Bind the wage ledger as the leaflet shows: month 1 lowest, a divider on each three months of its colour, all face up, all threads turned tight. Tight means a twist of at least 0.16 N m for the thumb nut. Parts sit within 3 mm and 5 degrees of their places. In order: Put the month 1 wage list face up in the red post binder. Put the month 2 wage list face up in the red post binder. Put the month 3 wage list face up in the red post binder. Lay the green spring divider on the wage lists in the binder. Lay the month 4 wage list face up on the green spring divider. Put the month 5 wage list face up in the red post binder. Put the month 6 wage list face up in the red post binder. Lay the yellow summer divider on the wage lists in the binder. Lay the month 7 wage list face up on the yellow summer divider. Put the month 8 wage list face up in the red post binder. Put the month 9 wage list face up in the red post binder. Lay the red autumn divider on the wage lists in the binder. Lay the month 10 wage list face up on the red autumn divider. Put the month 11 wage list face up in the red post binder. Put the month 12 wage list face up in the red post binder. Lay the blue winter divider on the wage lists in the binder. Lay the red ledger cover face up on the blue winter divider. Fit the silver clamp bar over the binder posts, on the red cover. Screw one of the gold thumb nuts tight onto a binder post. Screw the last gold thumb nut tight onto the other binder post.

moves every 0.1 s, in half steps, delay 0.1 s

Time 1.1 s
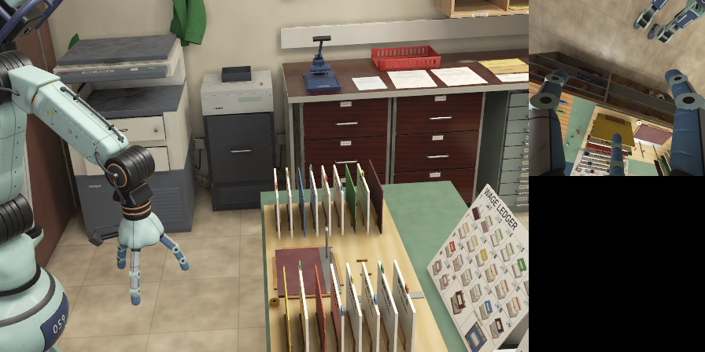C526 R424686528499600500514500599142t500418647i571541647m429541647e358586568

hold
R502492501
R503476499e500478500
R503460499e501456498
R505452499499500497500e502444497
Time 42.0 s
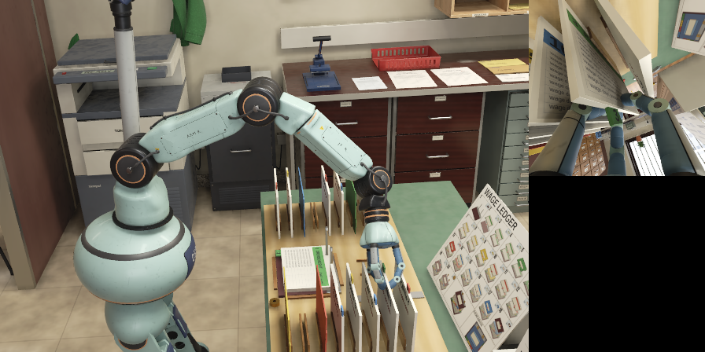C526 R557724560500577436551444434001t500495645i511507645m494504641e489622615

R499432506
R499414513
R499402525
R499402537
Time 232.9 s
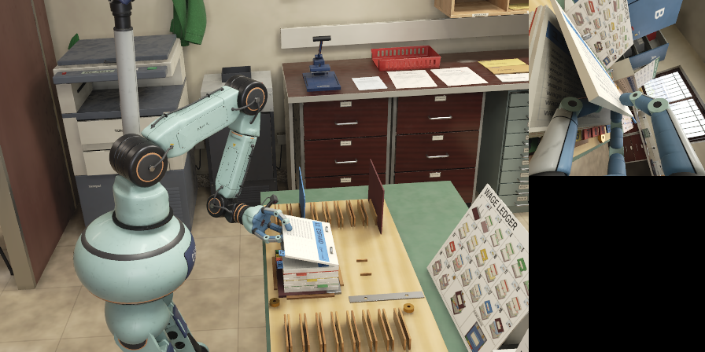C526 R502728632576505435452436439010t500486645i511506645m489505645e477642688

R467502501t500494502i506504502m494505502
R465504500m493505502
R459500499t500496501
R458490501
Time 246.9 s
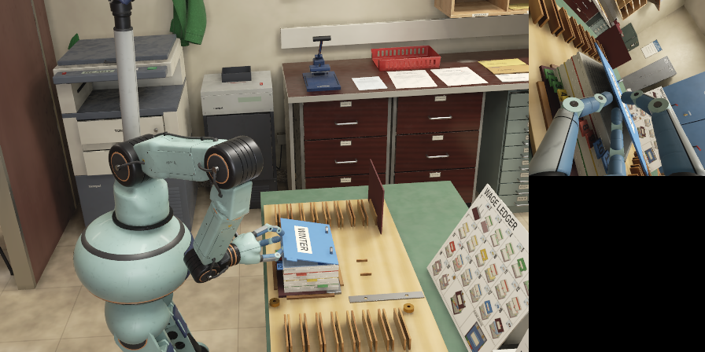C526 R494728625581511558555451432021t500482647i515509647m482511647e471642564

R485454498i502501500
R521444500498498503500m501499500
R564462509496500511500m502497500
R593482524493502517500m503497500
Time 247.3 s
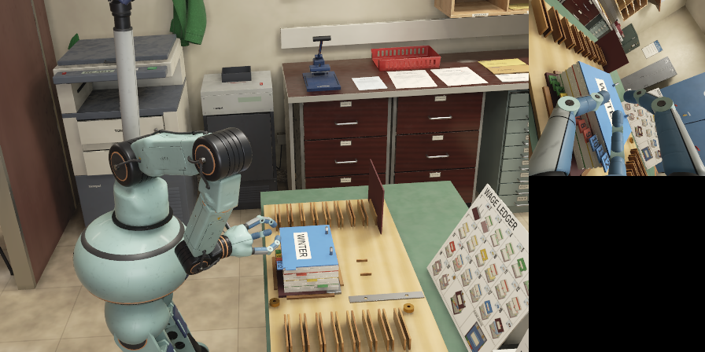C526 R494719625580514558557452433027t500480646i517510647m480513647e471627572

R599490537492506518500
R596492546490512522500
R588494556488516525500
R583492564486518524500
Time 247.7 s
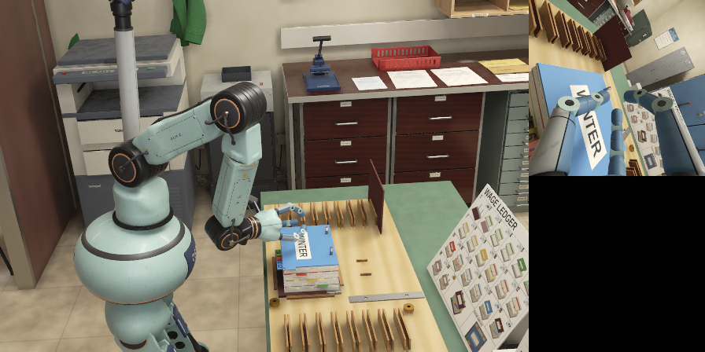C526 R515718633580530552561456434025t500480646i518510647m482510647e478611601

R581492572486522524500
R575492578488524525500
R570490582488522528500
R569486584488522528500
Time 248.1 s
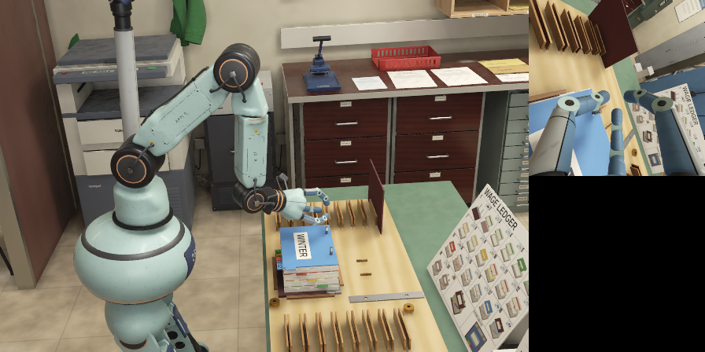C526 R532717648579549537558460429024t500480646i518510647m483510647e473598629

R565482584490522529500
R562480585494520531500
R561476582497518533500
R560474576500514535500
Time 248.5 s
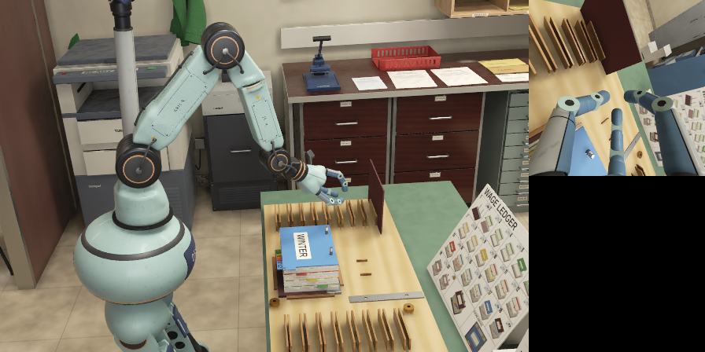C526 R545714665570567522555468423024t500480646i518510647m483510647e466592644

R559470569502508536500
R557470561504506537500
R556470558507504536500
R551474555509504536500
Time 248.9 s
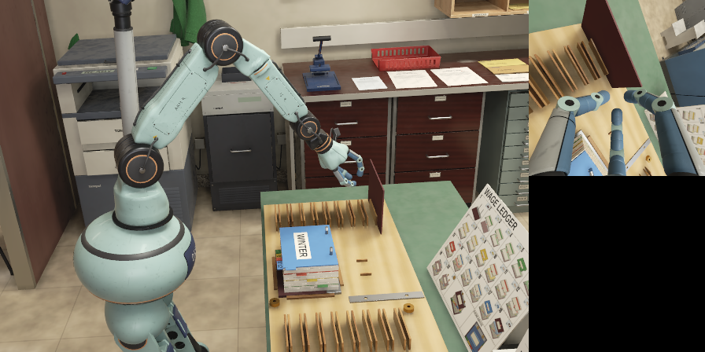C526 R558708680552584519556484418024t500480646i518510647m483510647e468595648

R547476550512502535500
R544478544516500532500
R541482538520498530500
R536486533523498527500
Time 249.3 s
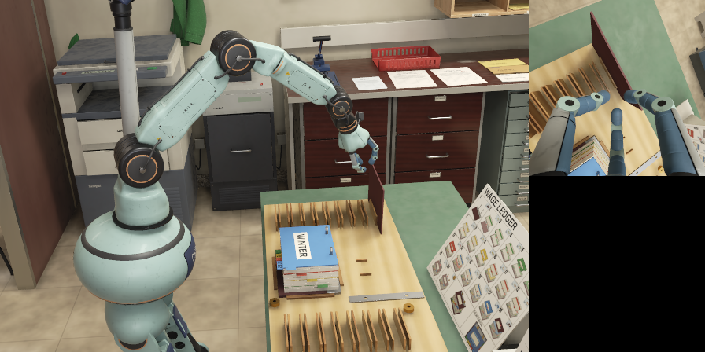C526 R567703691530592527556506417024t500480646i518510647m483510647e477606650

R533490531526496527500
R529496526527496525500
R526506522528496523500
R521520519527496521500
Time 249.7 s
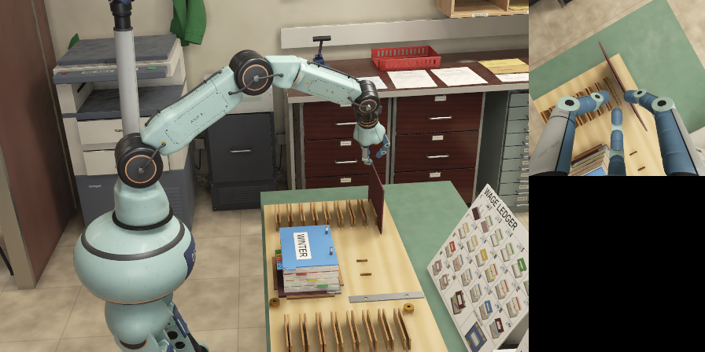C526 R573701698510589544554532422024t500480646i518510647m483510647e488621649

R517540515524496519500
R511552509518498513500
R505550503
R500534500503500499500
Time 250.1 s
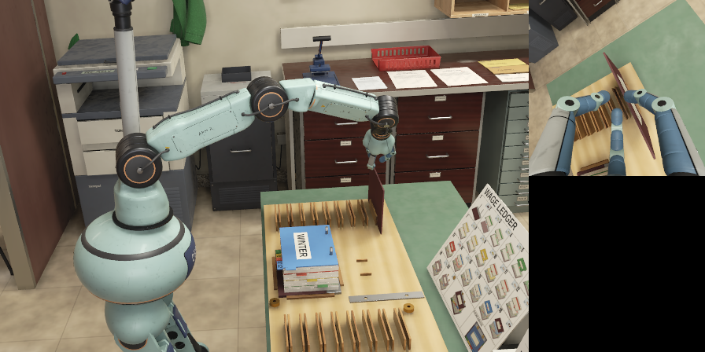C526 R576709701499582557550550429024t500480646i518510647m483510647e495636648

hold
hold
hold
hold
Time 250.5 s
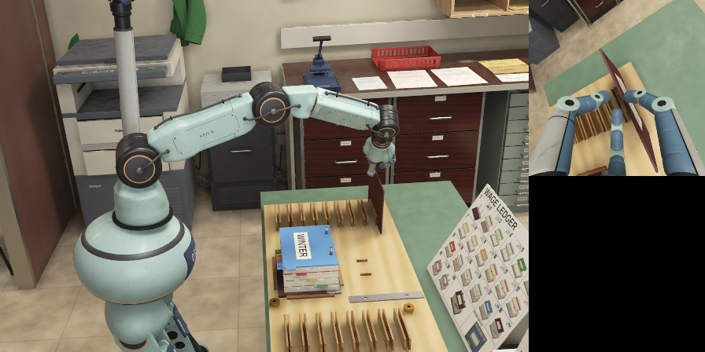C526 R576712701500582557551550430024t500480646i518510647m483510647e495636648

R499514502
R500528500
R500536500
R502534501t500501500i499500500m501499500
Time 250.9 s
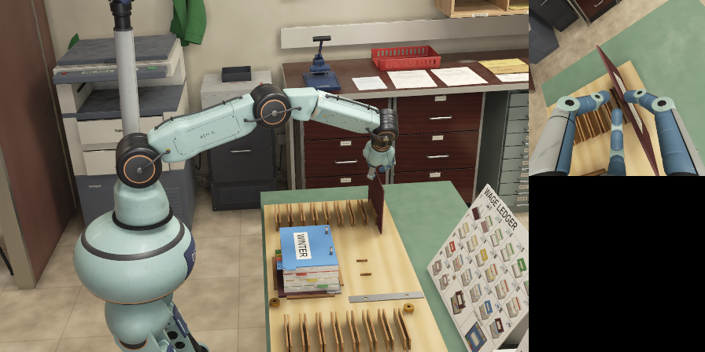C526 R576717701500582557551550430024t500480646i518510647m483510647e495639648

R500532500t500505498i493496497m508496497
R500530500t500503500i497499500m502499500
R500526500t500507498i491495496m509495496
R500522500t500498501i501501501m499500501
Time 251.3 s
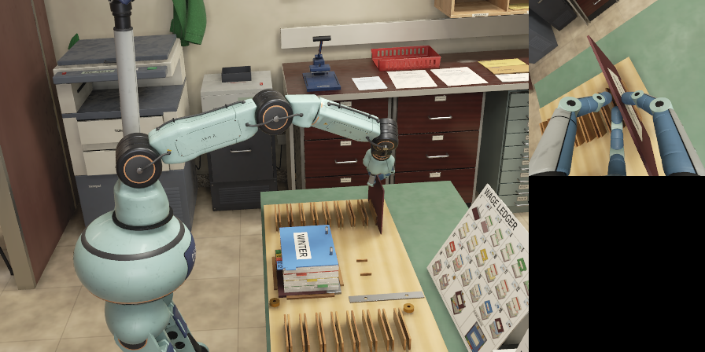C526 R576724701500582557551550430015t500484646i513508646m487508646e496643648

R500514500t500499501m498501501
Ri504502502
hold
Rt500505500i497498500m504498500
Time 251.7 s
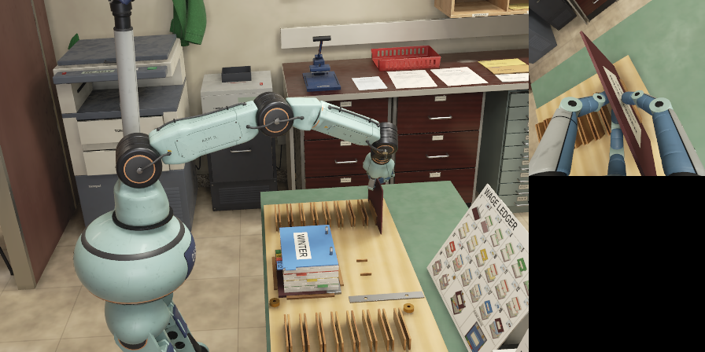C526 R576725701500582557551550430018t500483647i515509646m485508646e496644648

Rm504498500
Rt500505500
Rt500505500i496498500m504497500
Rt500505500i497498500m504497500
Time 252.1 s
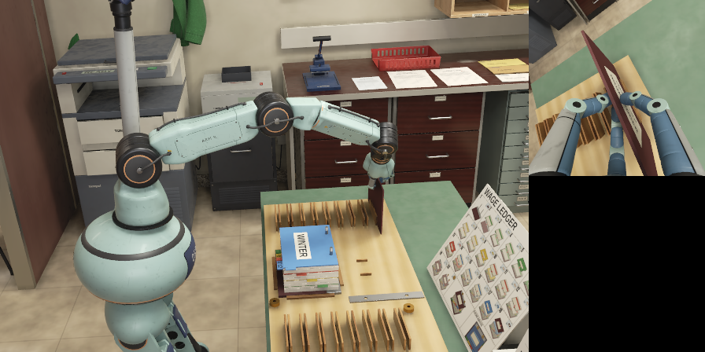C526 R576725701500582557551550430009t500488647i511507646m489506647e496644648

Rt500505500i496498500m504497500
Rt500500499i501500500m505497500
Rm505498500
Rt500509495i488493493m511495493
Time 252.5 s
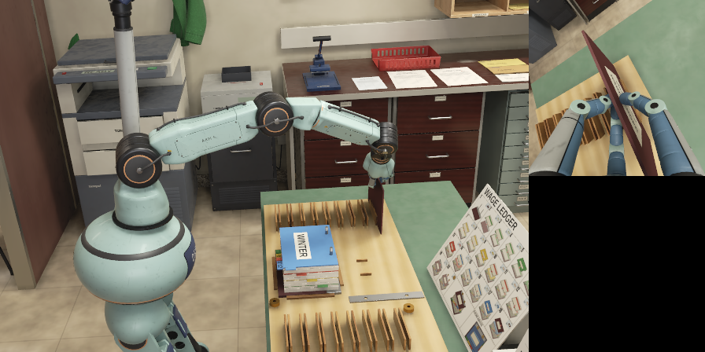C526 R576725701500582557551550430005t500490646i512507647m493503648e496644648

R500500500t500518490i478487485m520489484
Rt500524486i470483477m527485476
hold
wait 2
R500478500
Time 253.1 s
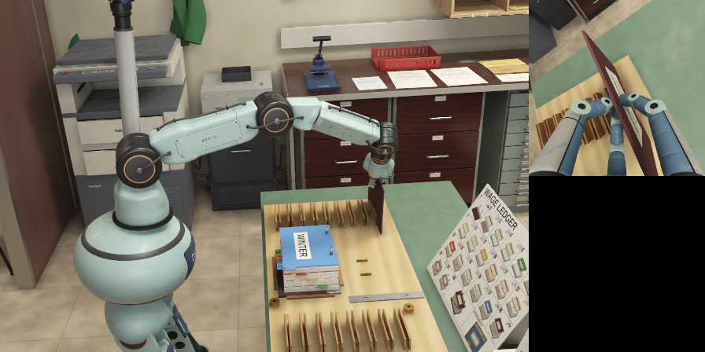C526 R576725701500582557551550430000t500494645i509506646m495503646e496644648

R501454498
R500430493
R498412487i473483478
R499400474
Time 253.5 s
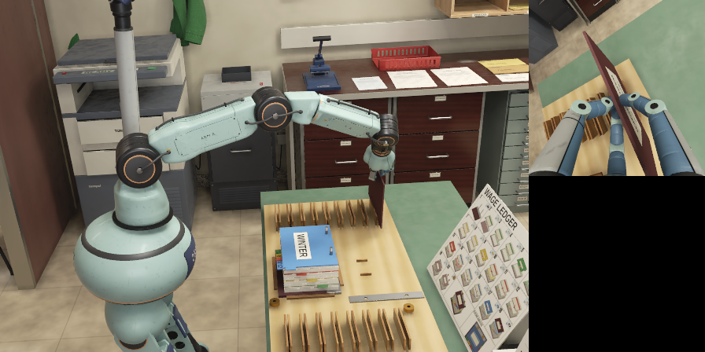C526 R576714700500582557551550429000t500495645i509507646m495503646e494635647

R500400461
R500400456
R500400456
R498400455498500499500
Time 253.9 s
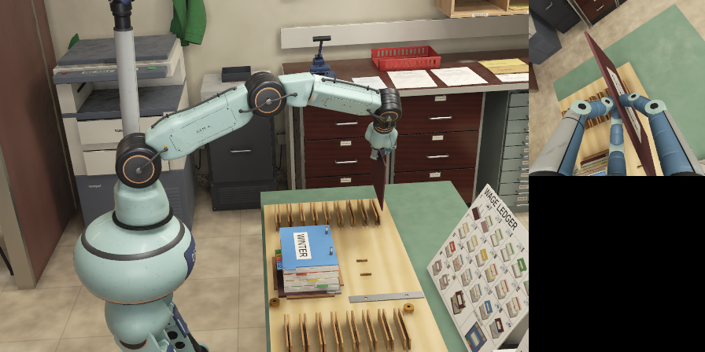C526 R576689691500582557551549429000t500495645i509507646m495503646e491625642

R496406456495500497500
R491432464485504489500
R487464471476506481500
R481488482473506475500
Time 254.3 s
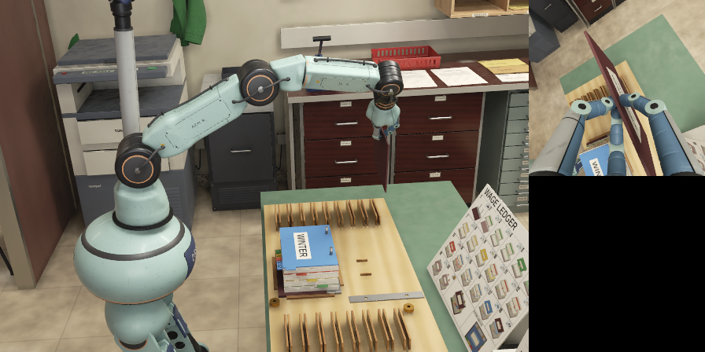C526 R575676683506586551552541425000t500495645i509507646m495503646e484612640

R479502485472506472500
R474512485472506472500
R471520483475506472500
R467524481477506468500
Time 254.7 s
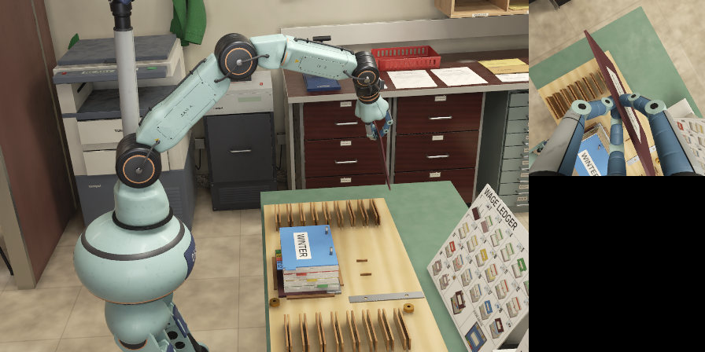C526 R571677679526591533554514417000t500495645i509507646m495503646e470596642

R464528479480504467500
R461532475482502467500m526486478
R457538470485500466500
R453540466489498463500
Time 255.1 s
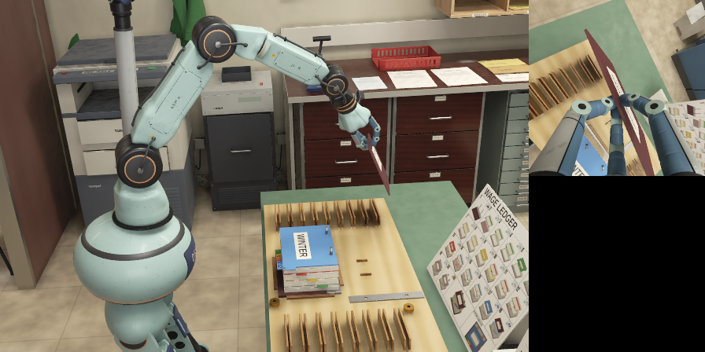C526 R564684673549585520553490416000t500495645i509507646m494503646e459587642

R450540462492498463500
R451540457494496462500
R449542452496492463500
R446540445498490464500
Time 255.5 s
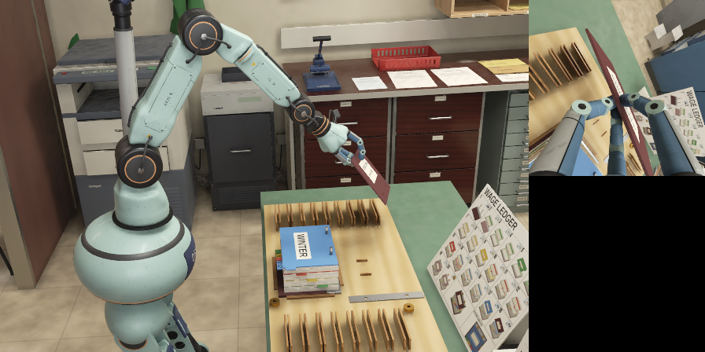C526 R552694664572567519549469419000t500495645i509507646m494502646e454584639

R444536442500486465500
R444534437504482465500
R443530435506480466500
R442528434508478470500
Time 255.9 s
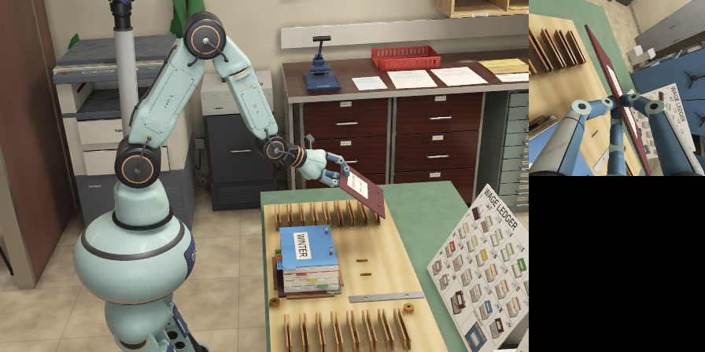C526 R541700652582549528550460423000t500495645i508507646m494502646e462588631

R435526432510478471500
R431526432510476471500
R425528433513476470500
R419532437513478473500
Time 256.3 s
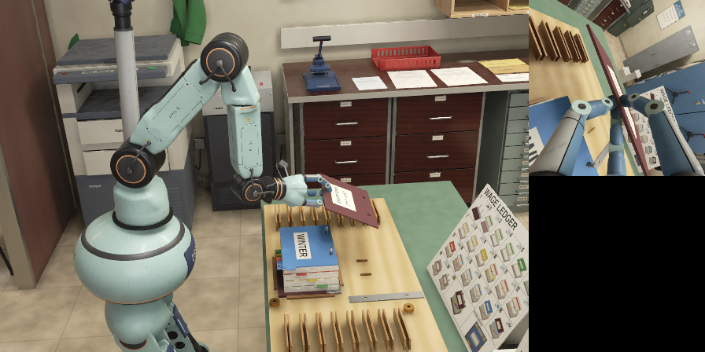C526 R527704639584529545554454429000t500495645i508507646m494502646e474602609

R413536442512482475500
R417542456510486478500
R424548472507490483500
R445544487
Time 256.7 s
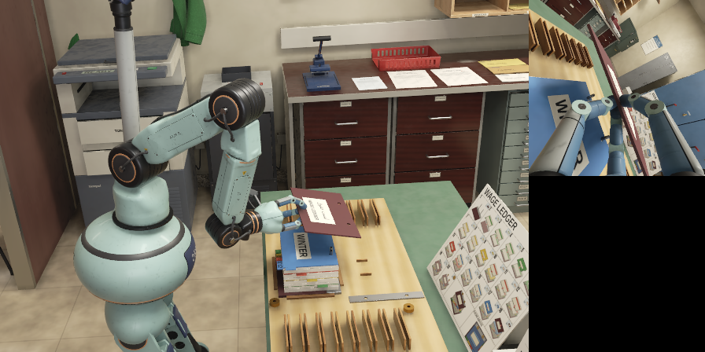C526 R508712629582511557554452431000t500495645i508507646m494502646e476623582

R468536495
R487520499
R496508500
hold
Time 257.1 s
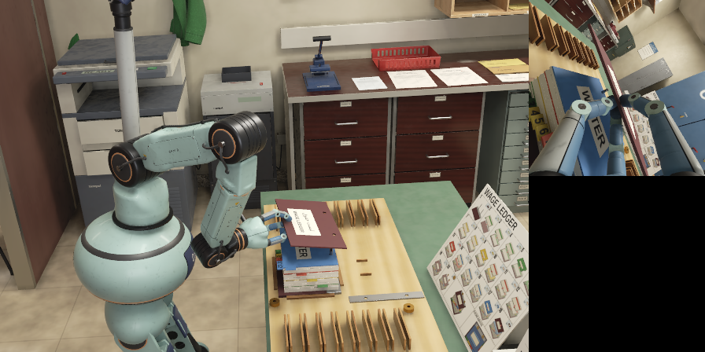C526 R502717628581508558554451431000t500495645i508507646m494502646e476630576

hold
R500506500497504498500
R497512501494508499500
R496518500493512500500
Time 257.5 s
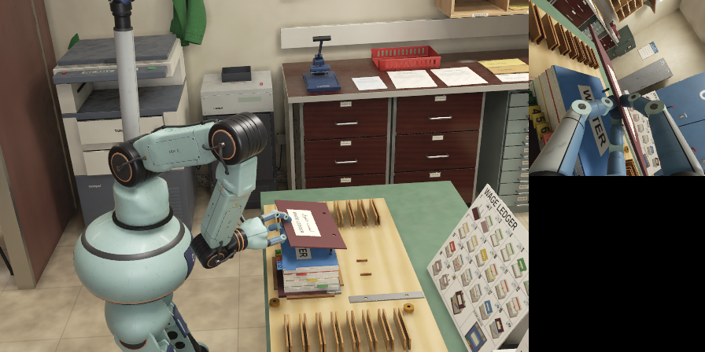C526 R502719628583509555552449431000t500495645i508507646m494502646e477632576

R496518500491514499500
R496518500491514499500
R496516500493510500500
R497516501497506501500
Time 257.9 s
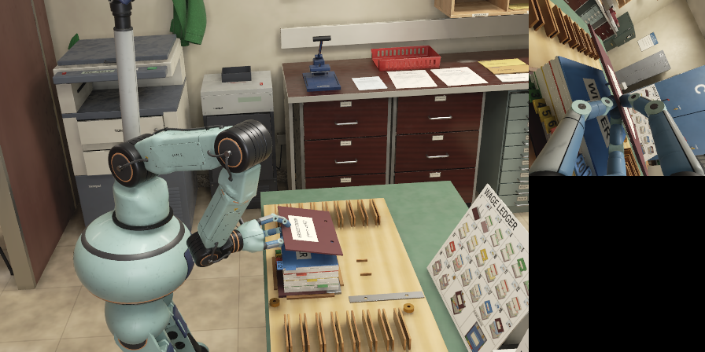C526 R501722628587512548546446430000t500495645i508507646m494502646e480637577

R500516500
R500514500
R500512500
R500508500
